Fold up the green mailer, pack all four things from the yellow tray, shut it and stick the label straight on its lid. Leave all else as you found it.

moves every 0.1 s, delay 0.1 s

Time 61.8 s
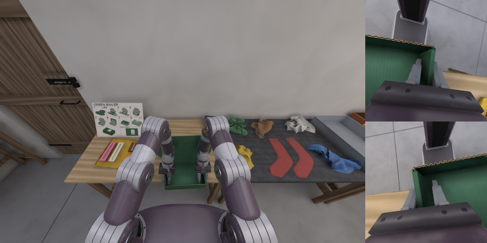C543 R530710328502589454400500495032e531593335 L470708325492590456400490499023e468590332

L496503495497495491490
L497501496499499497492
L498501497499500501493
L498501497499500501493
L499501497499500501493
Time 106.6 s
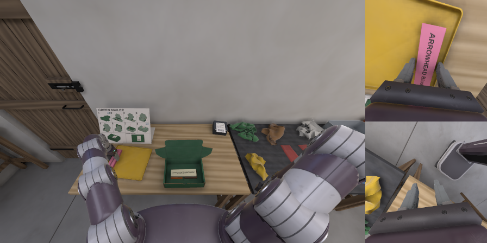C544 R593682294500600500430500428040e579557284 L370713369500600500400500510055e403615323

hold
L500499499500500500497
hold
L500499500500500500497
hold
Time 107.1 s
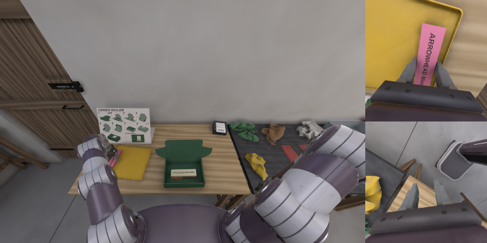C544 R593682294500600500430500428040e579557284 L370713369500600500400500510046e403615323

L501499499501500500497
hold
L500499499500500500497
hold
hold
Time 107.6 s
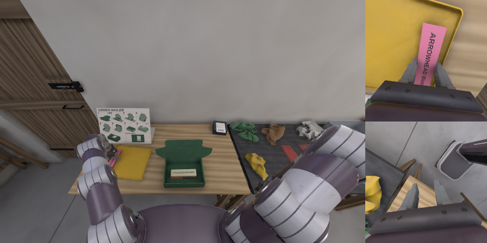C544 R593682294500600500430500428040e579557284 L370713369500600500400500510044e402615323

L501499499
hold
hold
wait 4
L501499498
hold
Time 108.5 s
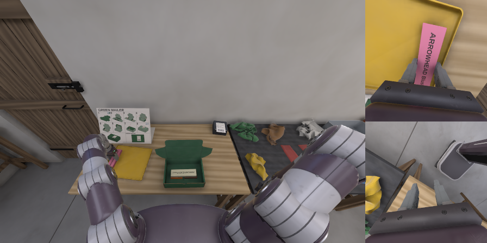C544 R593682294500600500430500428040e579557284 L370713369500600500400500510044e403614323

hold
hold
L500483499
L504470497
L524474487500502501500
L548488474500505500500
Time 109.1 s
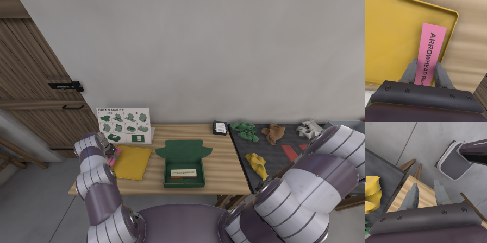C544 R593682294500600500430500428040e579557284 L371706368500600500400500510044e405603322

L562493468500511500500
L564492468499517500500
L564491470499521499500
L564492471499522499500
L565492473499522499500
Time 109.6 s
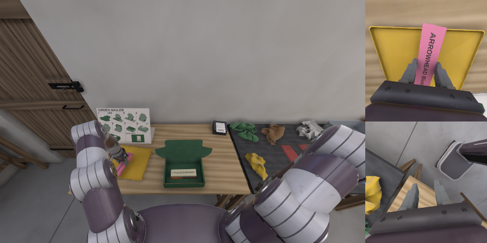C544 R593682294500600500430500428040e578557284 L402702353499600501406499535044e420583321

L565490474499523499500
L564483477499523499500
L563478480500523499500
L564479482500524499500
L565484484499525499500
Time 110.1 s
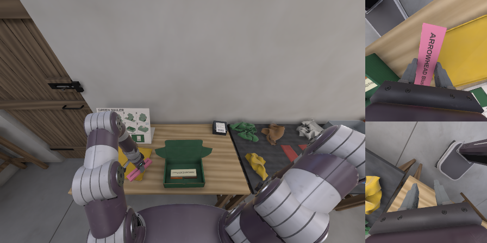C544 R593682294500600500430500428040e578557284 L435694341499600501428499569044e442570317

L567491488499527499500
L569497491499528498500
L570499494499529498500
L570499498500530499500
L569496503500529499500
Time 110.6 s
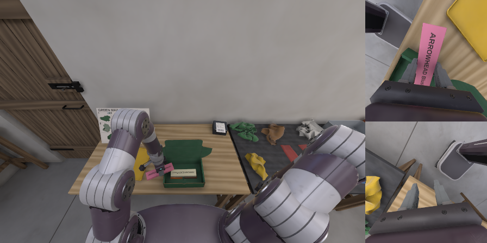C544 R593682294500600500430500428040e578557284 L470691336499600500469500595044e467568313

L567494507500525498500
L557494509500516498500
L543495509
L523496506
hold
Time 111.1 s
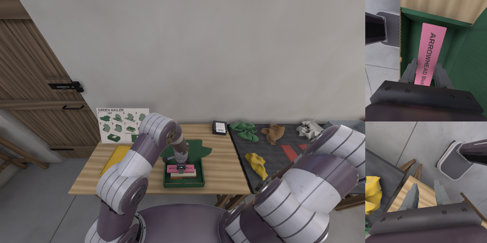C544 R593682294500600500430500428040e578557284 L498689340499600500499500600044e481570311

L501499500
hold
hold
hold
L499500500
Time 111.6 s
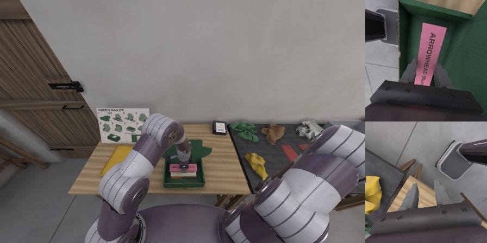C544 R593682294500600500430500428040e578557284 L500689340500600500499500600044e481571311

L498500500
hold
hold
hold
L499512500
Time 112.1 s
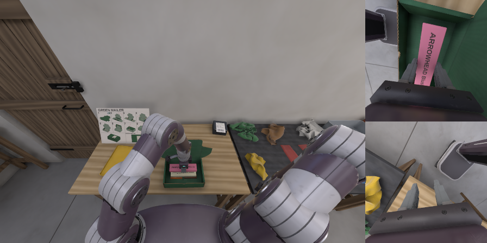C544 R593682294500600500430500428040e578557284 L499690340500600500499500600044e481571311

L500525500
L499529500
L500525500
L499518499
L499512499
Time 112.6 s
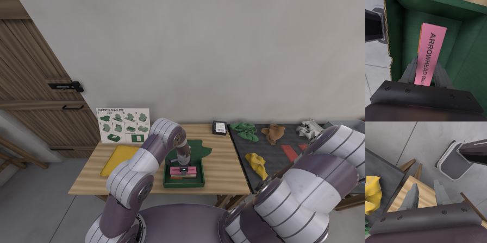C544 R593682294500600500430500428040e578557284 L499702340500600500499500600044e484581316

L499506499
L499502499500500500519
hold
hold
hold
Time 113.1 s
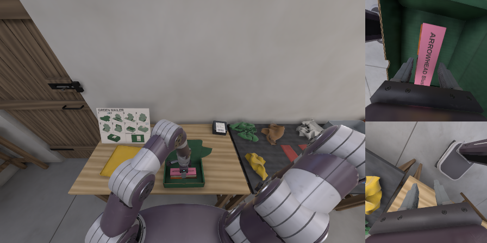C544 R593682294500600500430500428040e578557284 L499704340500600500499500600063e484582317

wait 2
L499483495
L499468491
L500461485
L499465482
L499478487
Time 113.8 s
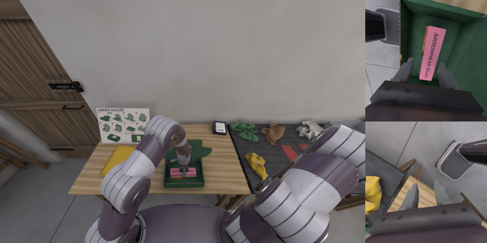C544 R593682294500600500430500428040e578557284 L499690335500600500499500600063e482570309

hold
hold
hold
R486497514500490500493 L476494498500502500488
R473494528500480500486 L453490495500503500477
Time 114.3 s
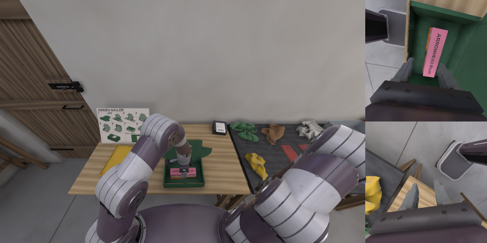C544 R591682296500600500434500425040e576557286 L496687334500600500500500600063e479567308

R466492536500475500500 L440489494500503500500
R466493536500476500493 L440489495500502500488
R467494536501476501500 L442489495
R468494536501477501493 L443488495500500501488
R468493536501478501500 L443488495500498501500
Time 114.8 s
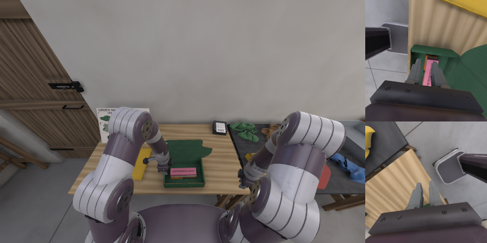C544 R575678316501600499471500404012e563555296 L467682332501600500503500600016e460560306

R467493536501480501495 L442489495500497501491
R467493537501481501500 L441489495500497501500
R469494534502483501500 L445490495502498502500
R480496522512489498500 L465494496511498503500
R493499508523496496500 L486497497522499504500
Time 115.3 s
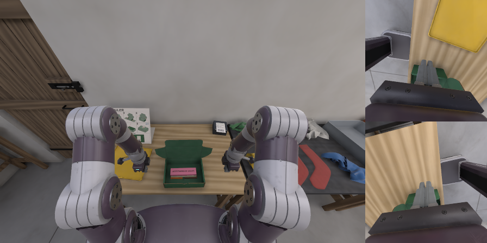C544 R560676333503599510502510401004e553556300 L440677330500599510498490599004e445555300

R500499499528499495500 L499498497528500505500
R501498497529500495500 L501498498529500505500
R499499499529500495500 L498499500529500504500
R498499501527500495500 L498499500527500504500
R499499500518500496500e500511504 L500499500518500503500e501516499
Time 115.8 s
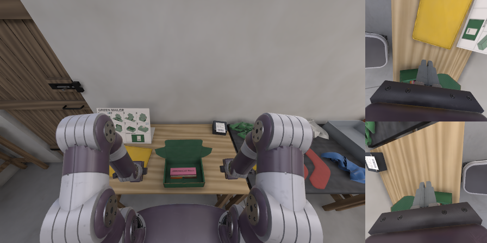C543 R560676333511585552505552415004e552558296 L440677331493585553500447585004e444559297

R500499499
R501500499502500500500 L500499499
hold
hold
R495490511493498508511 L504490512493502492511
